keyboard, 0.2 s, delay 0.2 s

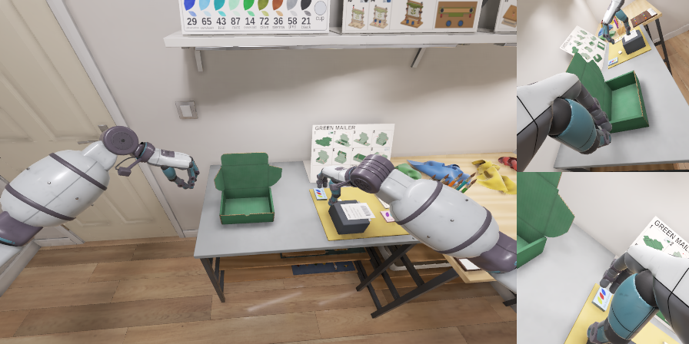R 272 566 497, 1 100 5, -17 -5 98, 67, tips 21 14 153, 30 102 154, 5 102 154. L -263 505 487, 8 100 3, -91 9 -39, 0, tips 21 -49 153, 30 -66 155, 6 -66 155. Base. Camera 1525, 0 67 74, 100 0 0

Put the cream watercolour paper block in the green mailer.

R> d30 w5 e8 z10 L> thumb 0 2 1 index 0 -1 1 middle 0 1 1
